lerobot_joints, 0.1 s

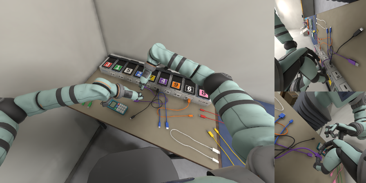R joints 70 41 -54 76 142 -109 -60, 499 -108 870, 7 7 -99, -74 68 0, 3, tips 15 26 90, 18 46 92, 6 37 53. L joints 68 42 -68 115 68 -41 -35, 445 -59 895, 63 -36 -69, 50 87 0, 18, tips 14 -18 91, 14 -61 91, 5 -36 63. Torso joints 217. Base. Head -9 46. Camera 154 -12 1330, 57 -10 -82, -15 -99 2
{"right_j1.pos": 69.5, "right_j2.pos": 40.8, "right_j3.pos": -53.6, "right_j4.pos": 76.0, "right_j5.pos": 141.9, "right_j6.pos": -108.5, "right_j7.pos": -60.0, "right_grip.pos": 4, "right_thumb_x.pos": 14.9, "right_thumb_y.pos": 26.2, "right_thumb_z.pos": 90.0, "right_index_x.pos": 18.1, "right_index_y.pos": 46.0, "right_index_z.pos": 91.5, "right_middle_x.pos": 5.6, "right_middle_y.pos": 37.4, "right_middle_z.pos": 53.0, "left_j1.pos": 67.7, "left_j2.pos": 42.5, "left_j3.pos": -68.2, "left_j4.pos": 115.4, "left_j5.pos": 67.8, "left_j6.pos": -41.0, "left_j7.pos": -35.4, "left_grip.pos": 22, "left_thumb_x.pos": 13.9, "left_thumb_y.pos": -18.4, "left_thumb_z.pos": 90.8, "left_index_x.pos": 13.8, "left_index_y.pos": -60.9, "left_index_z.pos": 91.4, "left_middle_x.pos": 5.5, "left_middle_y.pos": -36.3, "left_middle_z.pos": 62.5, "t1.pos": 217.4, "forward.pos": 0.0, "left.pos": 0.0, "turn_left.pos": 0.0, "pan.pos": -8.5, "tilt.pos": 45.7}

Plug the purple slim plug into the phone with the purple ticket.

{"right_j1.pos": 63.0, "right_j2.pos": 48.2, "right_j3.pos": -50.2, "right_j4.pos": 87.0, "right_j5.pos": 133.3, "right_j6.pos": -94.8, "right_j7.pos": -50.8, "right_grip.pos": 0, "right_thumb_x.pos": 15.3, "right_thumb_y.pos": 31.3, "right_thumb_z.pos": 87.3, "right_index_x.pos": 17.5, "right_index_y.pos": 38.6, "right_index_z.pos": 87.1, "right_middle_x.pos": 5.6, "right_middle_y.pos": 37.4, "right_middle_z.pos": 52.9, "left_j1.pos": 67.7, "left_j2.pos": 42.5, "left_j3.pos": -68.2, "left_j4.pos": 115.4, "left_j5.pos": 67.8, "left_j6.pos": -41.0, "left_j7.pos": -35.3, "left_grip.pos": 22, "left_thumb_x.pos": 13.9, "left_thumb_y.pos": -18.2, "left_thumb_z.pos": 90.9, "left_index_x.pos": 13.4, "left_index_y.pos": -61.0, "left_index_z.pos": 91.3, "left_middle_x.pos": 5.5, "left_middle_y.pos": -36.3, "left_middle_z.pos": 62.9, "t1.pos": 217.4, "forward.pos": 0.1, "left.pos": 0.2, "turn_left.pos": 0.0, "pan.pos": -8.5, "tilt.pos": 45.7}
